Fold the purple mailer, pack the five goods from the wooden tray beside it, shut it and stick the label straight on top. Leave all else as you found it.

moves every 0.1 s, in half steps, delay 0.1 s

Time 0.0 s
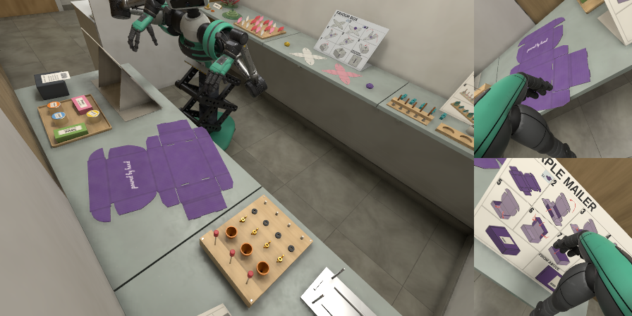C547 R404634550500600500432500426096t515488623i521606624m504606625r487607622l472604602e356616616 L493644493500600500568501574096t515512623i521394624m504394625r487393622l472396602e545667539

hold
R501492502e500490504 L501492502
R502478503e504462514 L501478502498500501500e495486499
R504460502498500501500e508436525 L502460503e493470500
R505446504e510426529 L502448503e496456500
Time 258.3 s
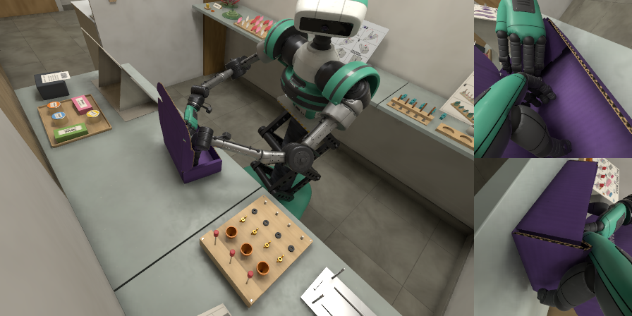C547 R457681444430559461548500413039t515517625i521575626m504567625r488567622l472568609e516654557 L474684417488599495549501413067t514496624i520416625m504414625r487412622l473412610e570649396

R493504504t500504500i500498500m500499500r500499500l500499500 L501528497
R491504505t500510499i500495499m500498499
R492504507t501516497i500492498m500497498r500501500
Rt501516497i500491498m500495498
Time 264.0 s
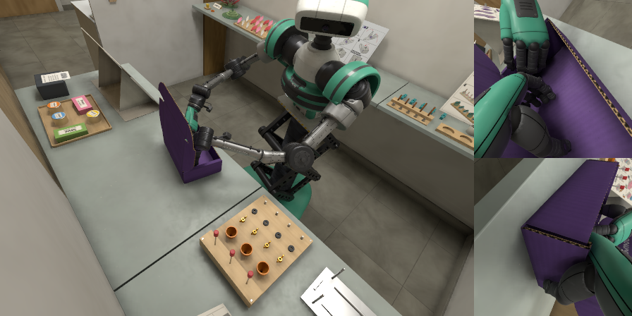C547 R457683445425560470547515413009t512532624i521557624m504555625r488555621l473556609e515654554 L475684417488599495549501413066t514496624i520415625m504414625r487412622l473412610e570649396

R495534499
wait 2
R495528499
R495520499
R495512499
R496508498
R496506498
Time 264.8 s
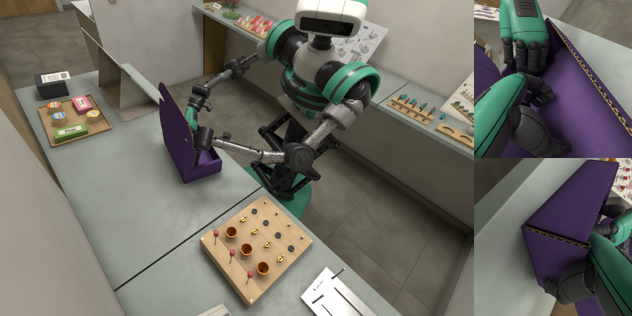C547 R457682445425560470547516413009t513533624i521558624m504556625r488555621l473556609e515654554 L474684417488599495549501413066t514496624i520415625m504414625r487412622l473412610e570649396

hold
Rt502511497
Rm500496498
L501520497t501497500
L506486499496500500500t501498500i501497500m500498500r500499500l500497499
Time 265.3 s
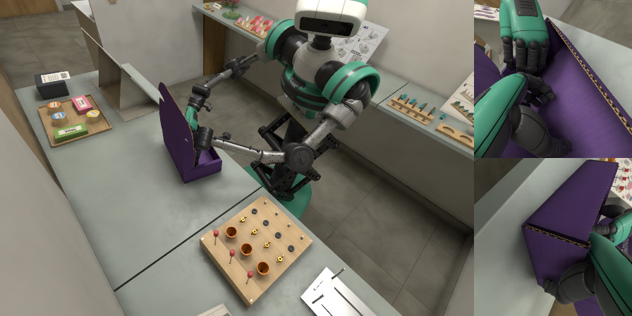C547 R456682445425559469548515413009t514533624i521558624m504556625r488555621l473556609e515654555 L474684417488599495549501413066t514496624i520415625m504414625r487412622l473412610e570649396

L516444500494500506500t501501500i501495500m500496500r500497500l500496499
Ri500497499 L530404496497496511500t500503500i500495500m500496500r500496500l500495498
L549392489503492512500t500503500
Rt501510496 L569400471512484512500
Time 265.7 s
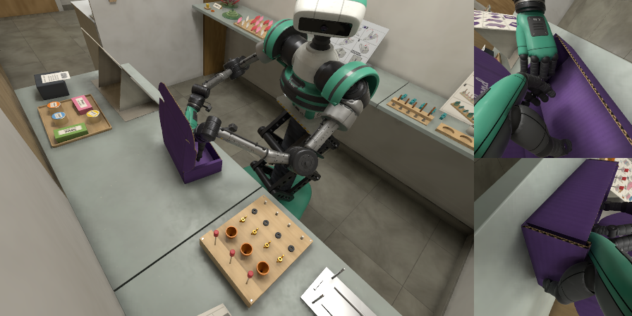C547 R456682445425559469548515413009t513533624i521558624m504556625r488555621l473556609e515653555 L479670416483598492551502414072t515496624i521410625m504410625r487409622l473408608e573649392

L584416450520474511500
L594452424528464509500
R499508498 L598482405534458506500l500501500
R493508492499498503500 L600500397534454503500e638528486
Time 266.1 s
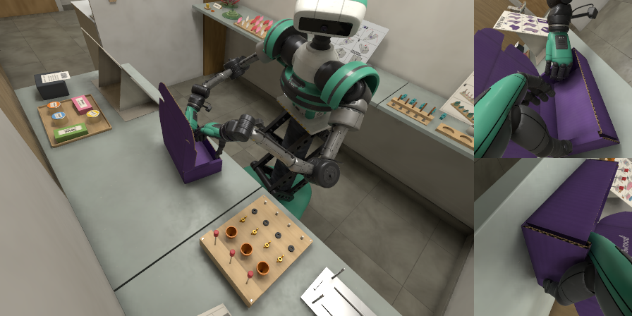C547 R456682445425559469548515414009t513533623i521558624m504556625r488555621l473556609e515653555 L496656405475597503566519428073t515497624i521409625m504409625r487408622l473407607e591653383

R486508485499496503500 L601504399533454501500l499500500e635522501
R473508474499494503500 L605506403528456500500l500499500e633516512
R463508464498494504500 L609506410521460499500e626510525
R460508459498492504500t500510497 L615510419515462498500e616510539
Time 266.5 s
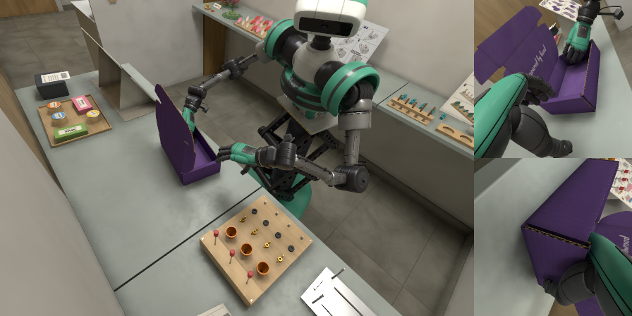C547 R453682441426559467551515415009t513533623i521558624m504556625r488555621l473556609e513653551 L518656386469594515584534458073t515497624i521409625m504409625r487408622l472406607e620658382

R460508459499492503500 L617510422511462496500e602510551
R460508459499492503500 L620510425510464494500e586512559
R457508458499492503500 L620508425510464494500
R459508457498490504500 L623508432507464491500
